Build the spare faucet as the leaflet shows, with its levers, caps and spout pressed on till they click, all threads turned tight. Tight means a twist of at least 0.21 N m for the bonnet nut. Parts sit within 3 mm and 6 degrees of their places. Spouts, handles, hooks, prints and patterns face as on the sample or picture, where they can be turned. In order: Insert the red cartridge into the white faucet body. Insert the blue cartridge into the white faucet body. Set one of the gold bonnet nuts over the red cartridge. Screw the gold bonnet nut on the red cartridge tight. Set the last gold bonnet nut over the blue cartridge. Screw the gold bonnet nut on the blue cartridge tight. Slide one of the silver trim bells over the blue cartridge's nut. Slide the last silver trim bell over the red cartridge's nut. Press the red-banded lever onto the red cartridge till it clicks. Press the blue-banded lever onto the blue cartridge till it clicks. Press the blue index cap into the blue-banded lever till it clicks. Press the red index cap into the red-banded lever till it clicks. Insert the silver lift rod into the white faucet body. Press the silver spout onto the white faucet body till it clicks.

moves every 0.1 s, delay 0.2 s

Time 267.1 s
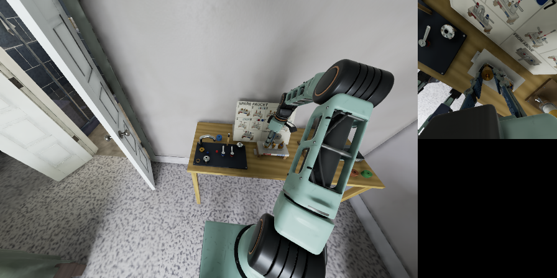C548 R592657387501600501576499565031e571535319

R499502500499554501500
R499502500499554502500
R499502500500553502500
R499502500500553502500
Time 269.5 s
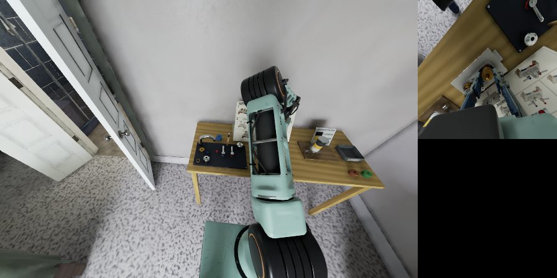C548 R592657387501600500416500554031e535545334

hold
hold
R500502500
R500502500500495500500
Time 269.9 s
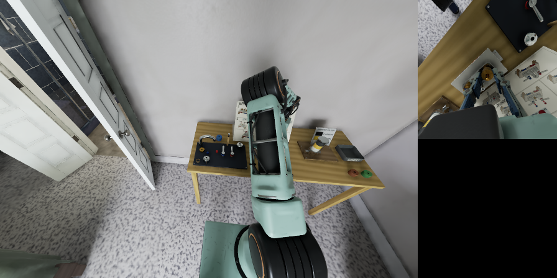C548 R592657387500600500416500554037e535545334

R499503499500488500500
R499503499500480500500
R499503499500473500500
R499503500500463500500
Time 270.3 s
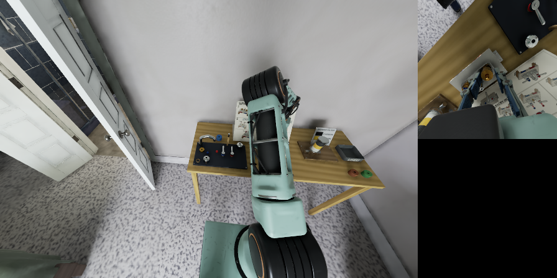C548 R592657387500600500412500547041e536545333

R499503500500453500500
R499503500500448501500
R499502500500446501500
R499502500500446500500
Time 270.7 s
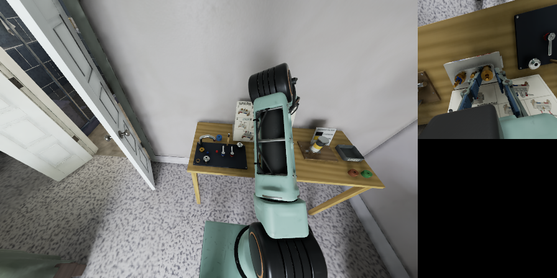C548 R592657387501600500400501495041e539542332

R499502500500445500500
R499502500500444501500
R499502500500445501500
R500501500500446500500
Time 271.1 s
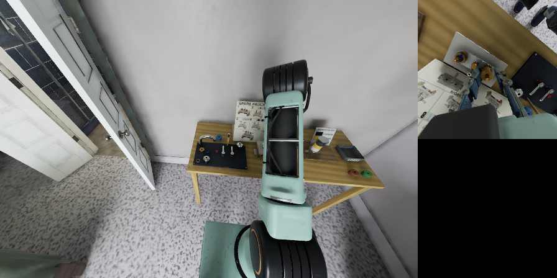C548 R592657387501600500434501425041e546539329

R500499500501446500500
R500499500501447500500
R500500500500447500500
R500500500500447500500
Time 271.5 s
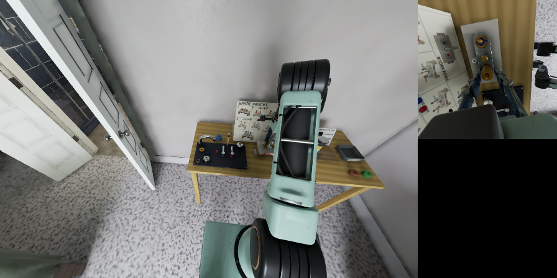C548 R591658387501600500511500401042e553537326

R500500500500447500500
R500500500500447500500
R500500500500447500500
R500499500500448500500
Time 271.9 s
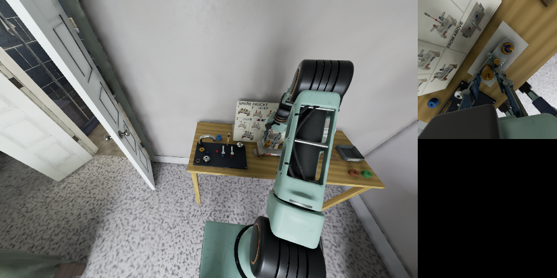C548 R591658387500600500586500449042e562535323

R500499500501447500500
R500500500501447500500
R500500500500447500500
R500500500500447500500
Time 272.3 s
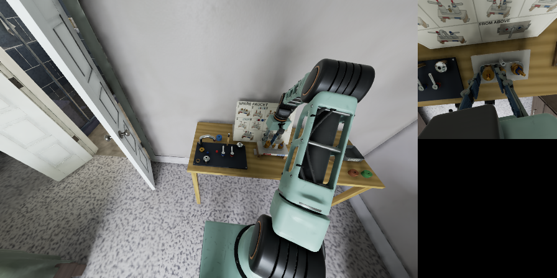C548 R591658387500600500596499527042e569535320

R500500500500446500500
R500500499500447500500
R500501500500447500500
R500501500501446500500
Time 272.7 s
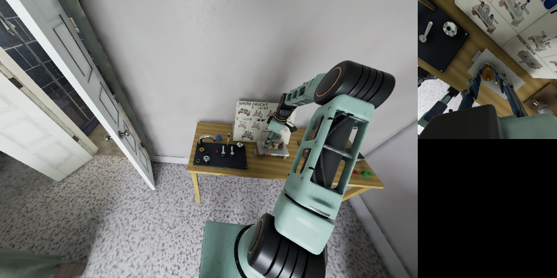C548 R591658387500600500555500583042e574536318

R500500500501447500500
R500499500500447500500
R500500500500447500500
R500500500501452500500
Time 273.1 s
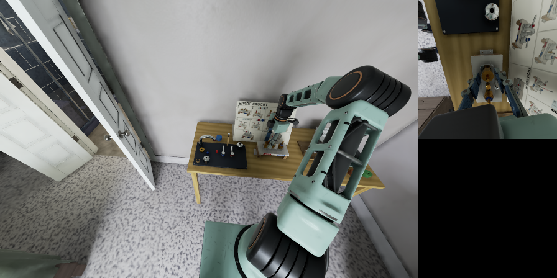C548 R591658387500600500478500598042e581538315

R500500499500460500500
R500500500500474500500
R500500501500489500500
hold
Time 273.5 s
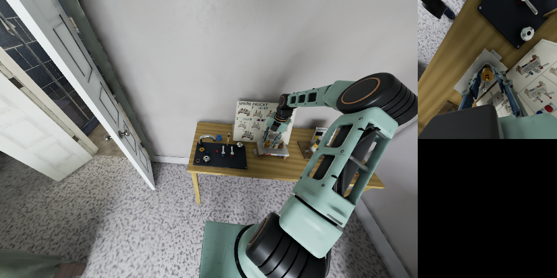C548 R591658387500600500419500558042e587541313

hold
R500500500500500500479
hold
hold
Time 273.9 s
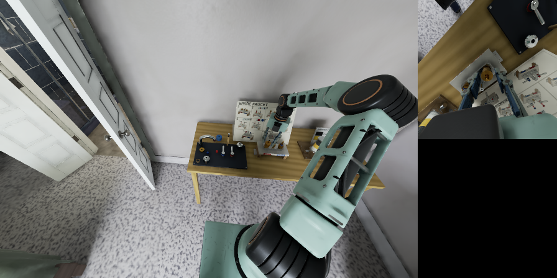C548 R591658387500600500413500550042e587542313

hold
hold
hold
R499500500501503500500
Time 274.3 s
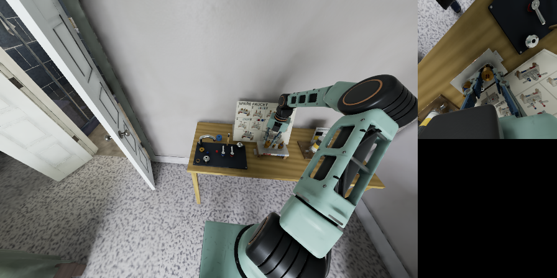C548 R592658387501600500413501550031e587542313

R499500500501514500500
R499500500500527501500
R499500500500539501500
R499501500500548501500
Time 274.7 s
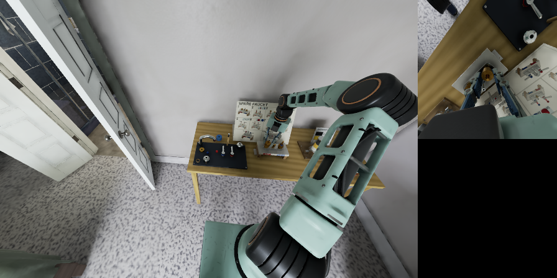C548 R592658387501600500422500562031e586541313

R499501500500552501500
R499501500500552501500
R499501500500552500500
R499501500500553500500
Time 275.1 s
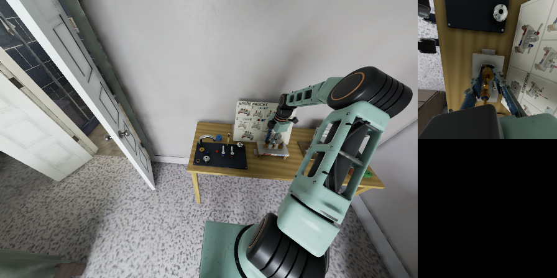C548 R592658387500600500492500600031e579538316

R499501499500553501500
R499501499500552501500
R499501499499553500500
R499501499499552500500
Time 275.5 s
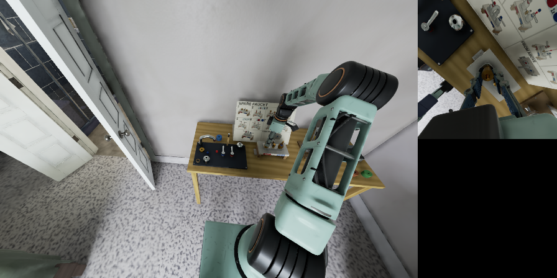C548 R592658387500600501559499581031e574536318

R499501499499552501500
R498501499499552501500
R498501499499552501500
R498501499499552501500
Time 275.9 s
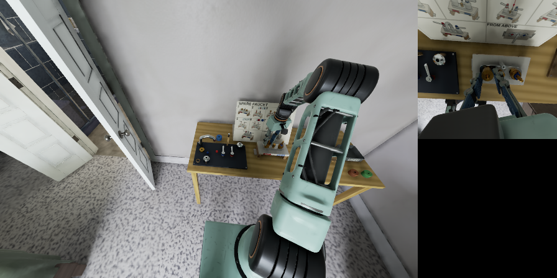C548 R592658387501600501600499504031e565535321

R498501499500553501500
R498501499500552502500
R497501499500552502500
R497501499500553502500
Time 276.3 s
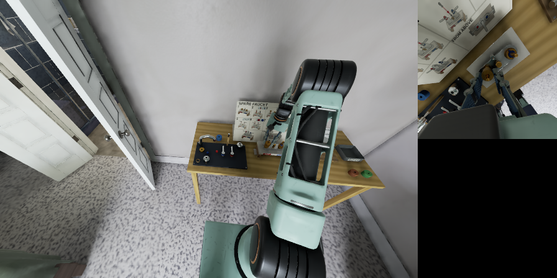C548 R592658387502600500579499439031e560535323

R497501499500553502500
R497501499500552501500
R497501499500552501500
R497502499500552501500
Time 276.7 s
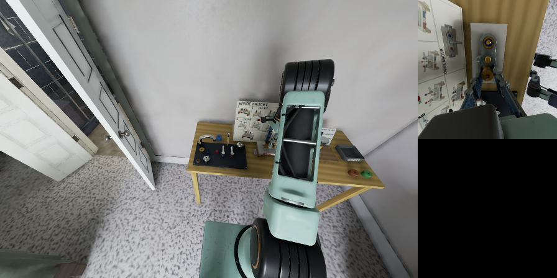C548 R592658387501600500500500400031e552537327

R497502500500552501500
R497502500500552501500
R497502500500553500500
R497502500500553500500
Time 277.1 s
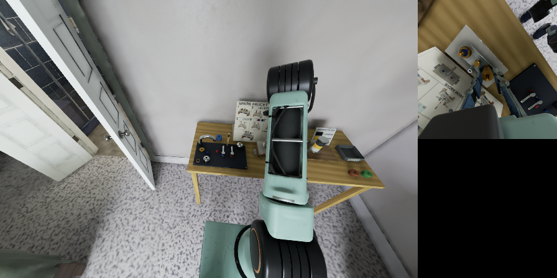C548 R592658387500600500437500423031e547539329

R497502500500552501500
R498502500500552501500
R498502500499552501500
R498502500499549501500
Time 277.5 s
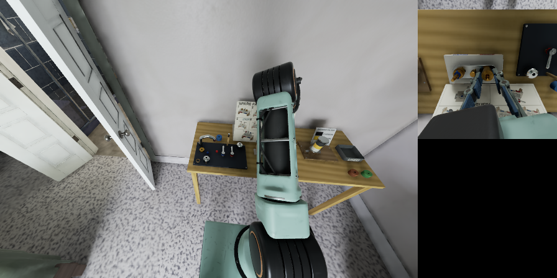C548 R592658387501600501400501502031e539542332

R498502501500530501500
hold
R499502500500501501500
hold
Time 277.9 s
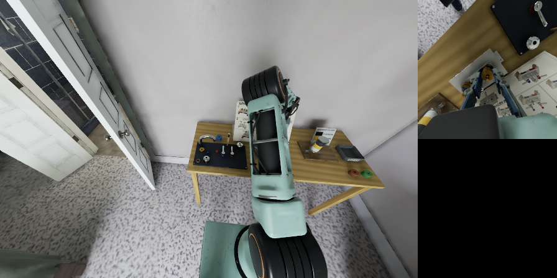C548 R592658387501600500412501548031e535545333

R499502500500501501500
R499502500500512501500
R499502500500522501500
R499502500500517501500
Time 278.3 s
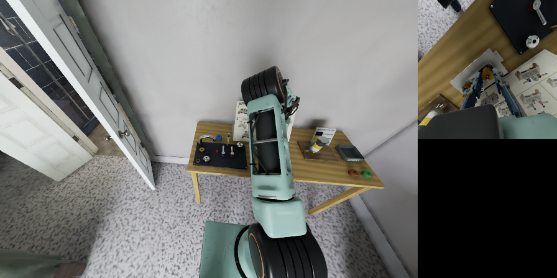C548 R592658387501600500414501551031e535545333

hold
hold
R499502500500500501511
hold
